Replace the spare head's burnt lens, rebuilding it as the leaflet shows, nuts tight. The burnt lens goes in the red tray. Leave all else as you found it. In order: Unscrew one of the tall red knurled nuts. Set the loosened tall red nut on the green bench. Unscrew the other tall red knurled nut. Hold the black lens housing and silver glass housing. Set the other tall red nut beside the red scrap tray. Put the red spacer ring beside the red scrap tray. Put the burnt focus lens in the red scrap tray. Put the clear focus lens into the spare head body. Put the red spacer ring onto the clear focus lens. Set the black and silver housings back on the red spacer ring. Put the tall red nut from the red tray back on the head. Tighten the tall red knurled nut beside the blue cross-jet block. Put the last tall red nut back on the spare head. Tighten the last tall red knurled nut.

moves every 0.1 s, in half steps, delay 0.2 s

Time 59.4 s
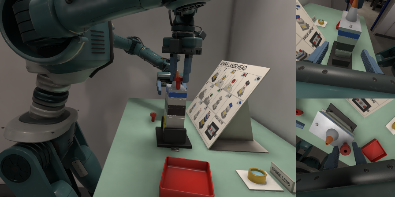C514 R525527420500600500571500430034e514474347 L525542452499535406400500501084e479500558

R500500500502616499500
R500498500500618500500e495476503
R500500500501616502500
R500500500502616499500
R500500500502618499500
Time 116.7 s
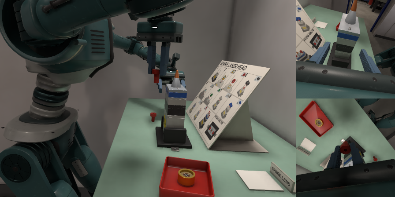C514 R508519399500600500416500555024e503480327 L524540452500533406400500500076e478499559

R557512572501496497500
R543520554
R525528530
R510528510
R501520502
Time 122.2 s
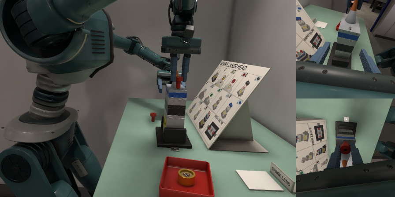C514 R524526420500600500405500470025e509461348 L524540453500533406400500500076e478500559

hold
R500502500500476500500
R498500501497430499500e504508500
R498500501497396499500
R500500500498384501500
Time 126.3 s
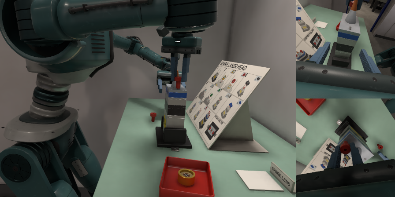C514 R525526420500600500421500561024e516483347 L524540452500533406400500500076e478499559

R496500502503618501500
R496500502503618501500
R496500502503618501500e496484497
R497500504503616501500
R497500504504618500500
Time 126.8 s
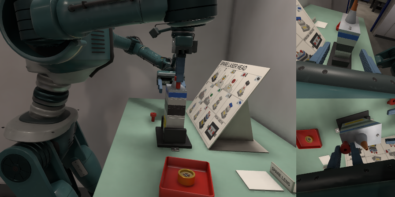C514 R525526420501600499512501599024e515481347 L524540452500533406400500500076e478499559

R497500504504618500500
R497500504504618500500
R498500505504618498500e496484497
R498500505502618499500
R498500505504618498500
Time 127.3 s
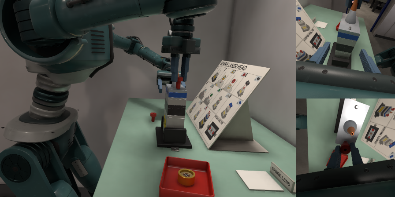C514 R525526420500600499592500539024e514478346 L524540452500533406400500500076e478500559

R498500505504618498500
R500500504504618498500e495478503
R500500504502616499500
R500500504502618499500
R500500504504620498500
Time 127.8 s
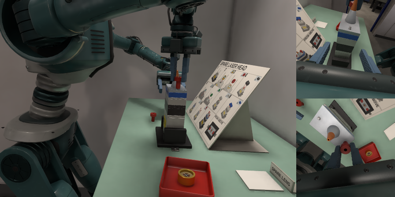C514 R524526420500600499580500441024e513474346 L524540452500533406400500500076e478500559

R502500504504620498500
R502500504502618499500
R502500504503618501500e493476504
R502500504504616500500
R502500504504616498500
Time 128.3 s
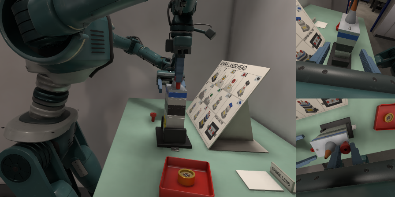C514 R524527420500600499488499401024e512469347 L524540452500533406400500500076e478500559

R503498501502616499500
R503498501502618499500
R503498501502592499500
R503498501502548499500
hold
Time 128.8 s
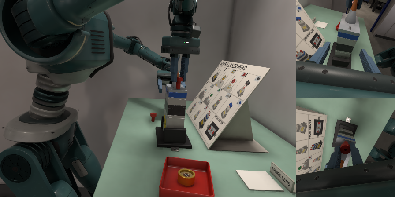C514 R524527420500600499409499459024e511464347 L524540453500533406400500500076e478500559

hold
hold
R500498500501500497514 L499502503504500500476
R500498500501492497510 L496504505510500501500
R500500500500452500500 L491508509519500501500
R500502500500410500500 L489512513525500500500
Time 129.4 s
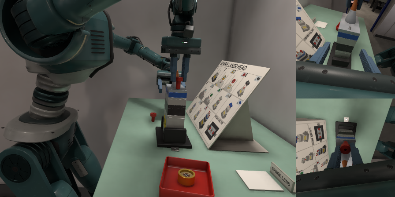C514 R524527420500600500404500471026e510463348 L524540453500534406400500500072e478499559

R500500500500388500500e505516497 L486512517531500499500
R500500500499384498500 L485514519534500500500
R500500500497382499500 L484514520537500501500
R500502500497382499500 L485516522538502500500
R500500500498384501500 L483516523538502500500
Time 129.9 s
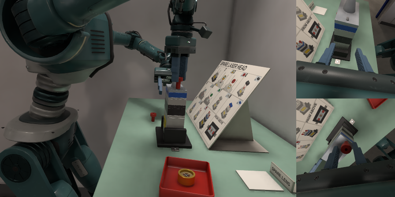C514 R525526420500600500448501414034e511466347 L521543456500555416400500500052e477492559

R500500500498384501500 L483514523537500501500
R500500500500384500500 L483514523537500501500e517460486
R500500500499382498500 L485514522538500500500e523460483
R499500498499382498500 L485512522538500500500e525462480
R498500501498382501500 L483512523537500501500
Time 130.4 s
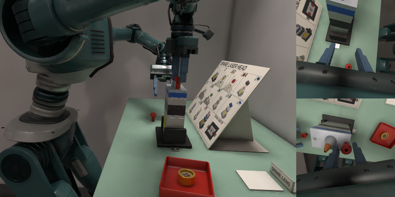C514 R525526421500600500548500413034e513472346 L517547462499579439400500501052e480483558

R500502500498384501500 L482512526537500501500
R500500500499384498500e502510499 L484512525538500500500
R500500500500384500500 L483510523538500500500
R500498500500382500500 L483508523537500501500
R500500500497382499500 L485508522534500500500
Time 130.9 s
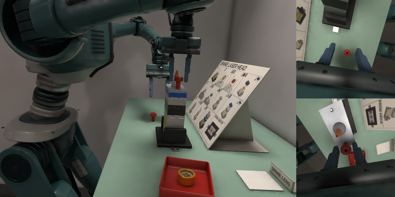C514 R524527420500600500600500498034e514476346 L513550469500595469400500501052e487474552

R500502500497384499500 L488508520530500500500
R500500500498384501500 L490506515522500499500
R500500500500384500500e501506502 L494502510514494501500
R501500502499384498500 L497502504505458502500e507486487
R500500500499384498500 L498500501501416502500
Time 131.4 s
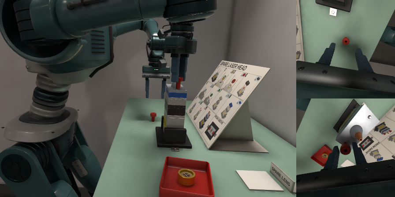C514 R524526420500600500552500586034e515480347 L509552474500600497400500501052e494468543

R500500500498382501500 L500500500500396500500e501514506
R500500500498382501500 L500500500500392500500
R500500500497382499500 L500502500498390501500
R500500500499392498500 L500500500498392501500
R500502500500430500500 L500500500498392501500e499496498
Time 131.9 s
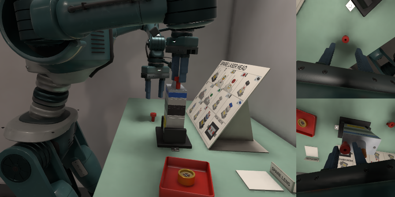C514 R525526420500600500451500587034e515483347 L509552475500600500422500438052e496468543

R500502500500474500481 L500500500500392500500
L500500500501390502500
R500500500500508500500 L500500500499392503500e501496497
R498500501500546500500 L500500500498390501500
R498500501501588502500 L500498500500392500500
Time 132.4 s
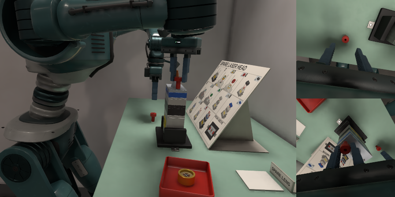C514 R525527420501600500414500552025e516484347 L509552475500600500508500400052e496468543

R498500501501612502500 L500500500500392500500e501496497
R496500502503618501500 L500502500500398500500
R496500502503618501500e496482497 L498506501500434500500
R496500502503618501500 L498514501
R497500504503618501500 L498526501
